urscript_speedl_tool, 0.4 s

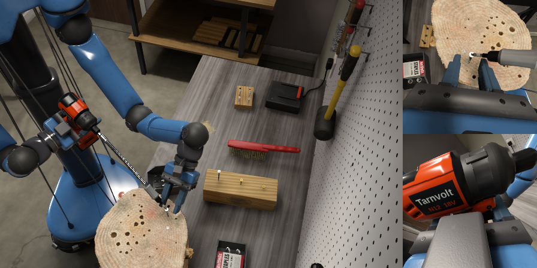R -350 802 679, 65 0 76, 64 55 -54, 65. L -108 958 449, -35 68 -64, -88 0 48, 36. Base. Camera 1214, -1 80 60, 100 2 0

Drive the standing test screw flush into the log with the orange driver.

speedl(in_tool([0.000, 0.000, 0.000, 0.00, 0.00, 0.00]), a=5) # right
rq_move(82) # right
speedl(in_tool([0.009, 0.019, -0.041, 0.02, 0.42, 0.41]), a=5) # left
rq_move(158) # left
set_base([0.000, 0.000, 0.000])
